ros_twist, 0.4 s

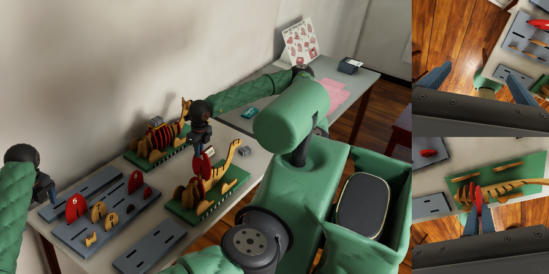R 518 -328 259, -1 0 -100, -19 -98 0, 7. L 718 307 383, 0 0 -100, 0 -100 0, 110. Base. Camera -80 812 1296, 36 -72 -59, -88 -47 4

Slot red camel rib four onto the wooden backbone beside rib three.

right_twist: {linear: {x: 0.000, y: 0.000, z: -0.153}, angular: {x: 0.00, y: 0.00, z: 0.00}}
right_gripper: {position: 0.000}
left_twist: {linear: {x: 0.000, y: 0.000, z: 0.000}, angular: {x: 0.00, y: 0.00, z: 0.00}}
left_gripper: {position: 0.110}
cmd_vel: {linear: {x: 0.000, y: 0.000}, angular: {z: 0.000}}
